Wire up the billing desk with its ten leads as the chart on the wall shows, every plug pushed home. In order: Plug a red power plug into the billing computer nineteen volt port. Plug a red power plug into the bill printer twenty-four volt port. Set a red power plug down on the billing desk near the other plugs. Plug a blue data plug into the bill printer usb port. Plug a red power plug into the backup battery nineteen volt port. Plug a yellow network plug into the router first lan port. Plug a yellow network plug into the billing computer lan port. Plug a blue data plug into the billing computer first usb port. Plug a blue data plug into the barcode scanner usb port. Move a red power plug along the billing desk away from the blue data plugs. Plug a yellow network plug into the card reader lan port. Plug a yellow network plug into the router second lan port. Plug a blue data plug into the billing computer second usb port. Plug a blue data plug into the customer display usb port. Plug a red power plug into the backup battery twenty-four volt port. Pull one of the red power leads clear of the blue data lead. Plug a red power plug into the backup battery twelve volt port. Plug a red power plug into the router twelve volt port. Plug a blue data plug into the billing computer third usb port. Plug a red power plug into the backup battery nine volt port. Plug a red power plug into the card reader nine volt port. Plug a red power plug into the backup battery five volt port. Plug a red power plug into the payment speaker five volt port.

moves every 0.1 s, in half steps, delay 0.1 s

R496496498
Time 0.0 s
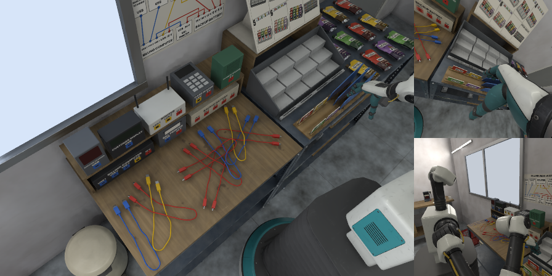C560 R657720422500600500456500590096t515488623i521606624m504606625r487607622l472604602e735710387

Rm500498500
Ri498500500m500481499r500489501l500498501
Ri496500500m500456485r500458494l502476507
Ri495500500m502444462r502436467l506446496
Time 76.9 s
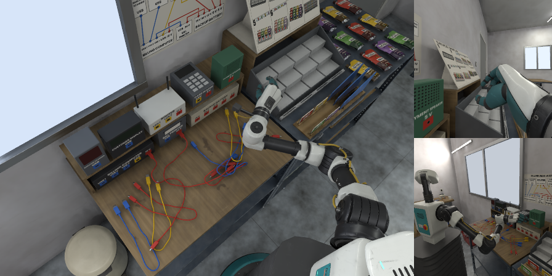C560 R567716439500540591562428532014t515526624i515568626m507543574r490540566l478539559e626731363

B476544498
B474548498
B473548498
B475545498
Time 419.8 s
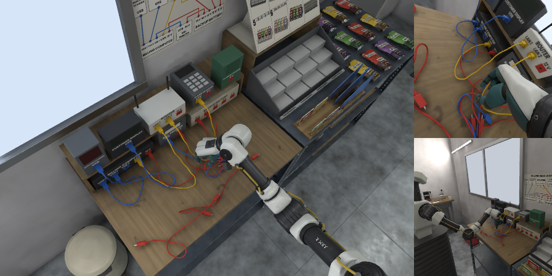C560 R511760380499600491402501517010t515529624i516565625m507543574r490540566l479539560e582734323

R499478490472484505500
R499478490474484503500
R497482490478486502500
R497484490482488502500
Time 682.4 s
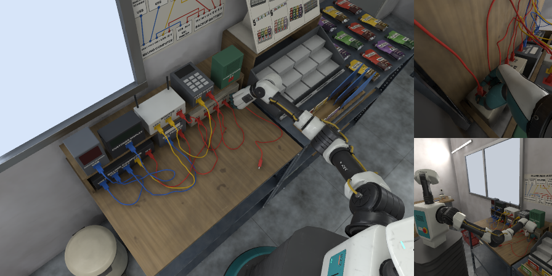C560 R547770465470566569435539435014t515527624i515567625m506543570r490540562l479540557e620723383

R526428473496484482500m500500502
R527414467494482480500m500500502r500500502l500500501
R529406463492482477500m500500502r500500502
R530402461488486477500m500500502
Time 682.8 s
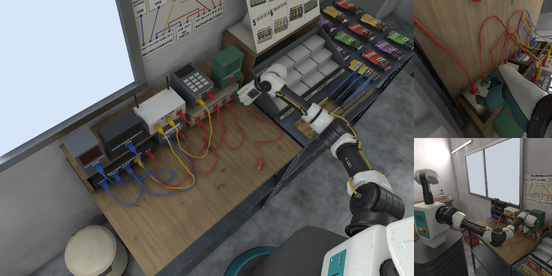C560 R553755460471571564448545427013t515527624i515567626m506543572r490540565l478539559e628713387

R530400459482490478500
R528408461478494482500
R525418467479498488500
R521428472479502494500
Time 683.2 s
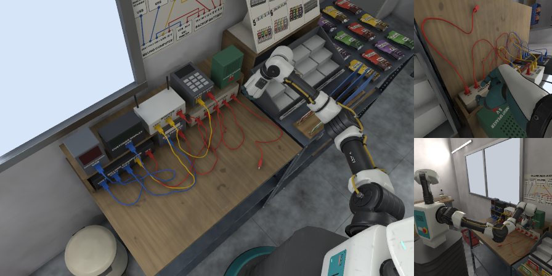C560 R558739453477580555459543420013t515527624i515567626m506543574r490540566l478539560e627707390

R518438476482504498500
R514450481486504501500
R511460485490504503500
R507472487494504503500
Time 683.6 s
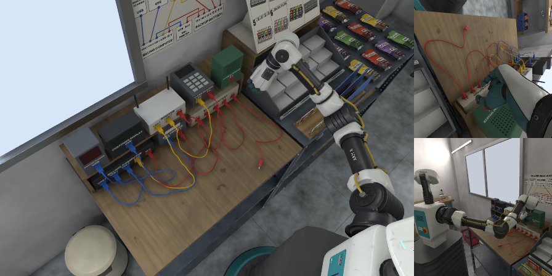C560 R562727448480587545458534416013t515527624i515567626m506543574r490540566l478539560e625702391

hold
R502494496
hold
hold
B500500499
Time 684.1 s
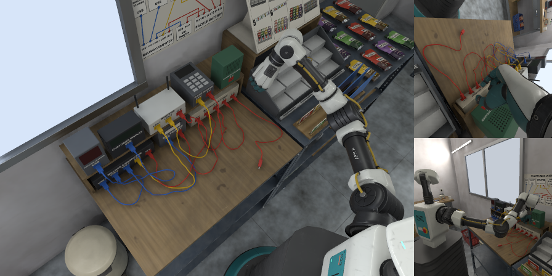C560 R562724447480588543457531416013t515527624i515567626m506543574r490540566l478539560e627700391

B502498491
B505494477
B508490462
B510487449
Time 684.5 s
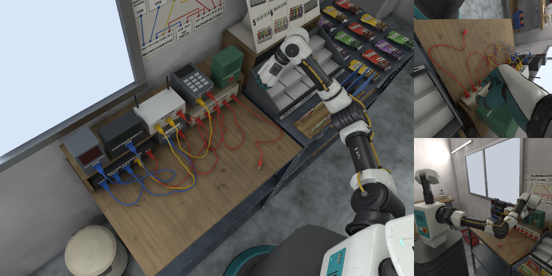C560 R573723452482588544451532418013t515527624i515567626m506543574r490540566l478539560e633700393

B512485438
B513483432
B513482428
B514481427
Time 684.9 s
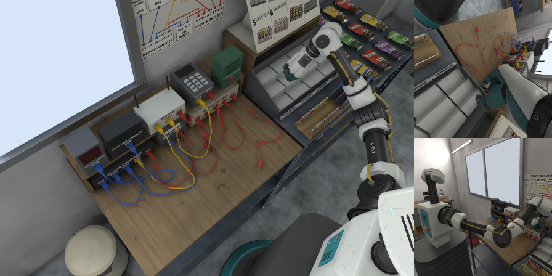C560 R607724464491588547436531430013t515527624i515567626m506543574r490540566l478539560e656700394

B513482431
B512484439
B510487448
B507491462
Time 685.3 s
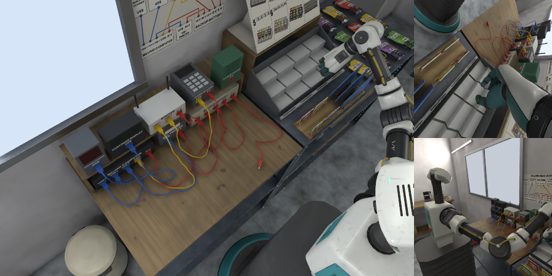C560 R642724469500588547424531442013t515527624i515567626m506543574r490540566l478539560e676700391

B504495476
hold
hold
hold
